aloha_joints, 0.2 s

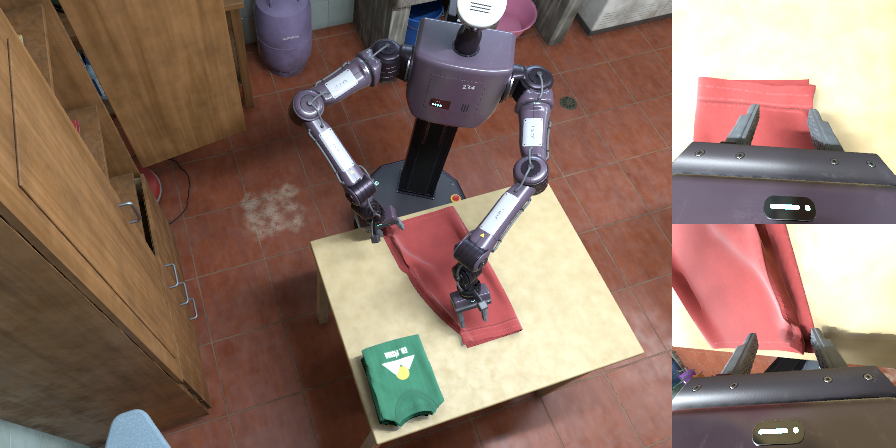R joints 90 44 -114 98 -48 20 127, 447 -101 830, -15 47 -87, 29 -82 -49, 66. L joints 85 8 -109 40 -67 -18 149, 708 196 849, 36 34 -87, 44 -88 -16, 60. Torso joints 712. Base. Camera 1326 -159 2505, -46 -7 -89, -21 98 3
[1.488, 0.132, -1.899, 0.700, -1.175, -0.309, 2.601, 0.55, 1.564, 0.767, -1.990, 1.710, -0.842, 0.353, 2.214, 0.60, 0.712, 0.000, 0.000, 0.000]

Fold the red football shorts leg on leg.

[1.537, 0.212, -1.855, 0.819, -1.223, -0.283, 2.589, 0.55, 1.603, 0.730, -1.997, 1.765, -0.894, 0.250, 2.251, 0.61, 0.712, 0.000, 0.000, 0.000]
